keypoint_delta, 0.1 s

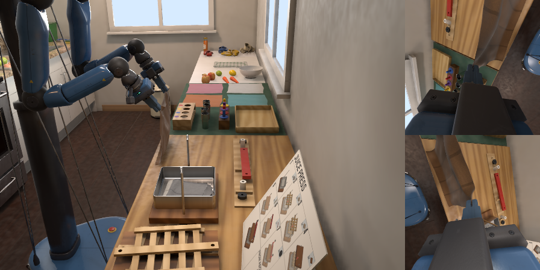R -191 459 1355, 53 79 31, 85 -52 -12, 2. L -184 457 1594, 53 84 -12, -85 53 0, 2. Base. Camera 709, -1 40 92, 100 3 0

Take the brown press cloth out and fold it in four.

R525506503495505493489511494 L525507499496503501489509501 B500500500
